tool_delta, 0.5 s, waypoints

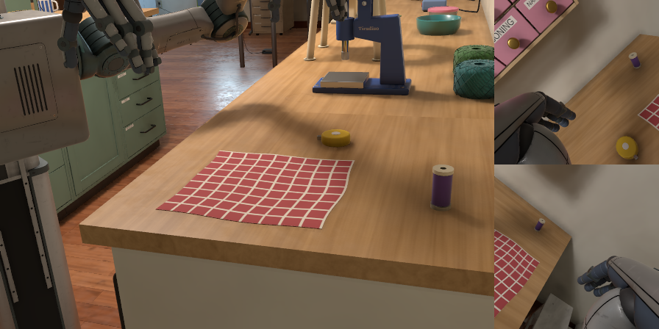R -166 120 650, 0 100 0, 92 0 -40, 93, tips 15 -10 122, 21 103 119, 4 105 123, -13 105 119, -28 101 98. L 94 132 1002, 0 100 0, -91 0 40, 93, tips 15 10 122, 21 -103 119, 4 -105 123, -13 -106 119, -28 -102 98. Camera 354, -2 37 93, 100 6 0

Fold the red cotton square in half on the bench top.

R522521528500500500481t500514500i500489503m500486500r500487499l500492504 L529501526500500500481t500486500i500511503m500514500r500514500l500508504
